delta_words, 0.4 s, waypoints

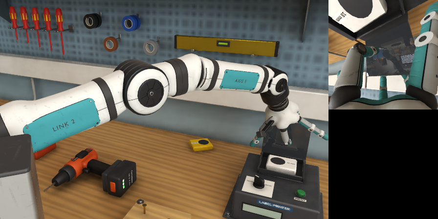R 405 450 923, 44 82 36, 20 -48 85, 42, tips 0 -29 147, 111 -36 131, 14 25 147, -17 24 147, -111 -36 131. Camera 629, 0 37 93, 100 0 0

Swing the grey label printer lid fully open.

R right 2 down 8 away 5 tipaway 0 open 2t500500500i502499498m508498501r499500500l498499498
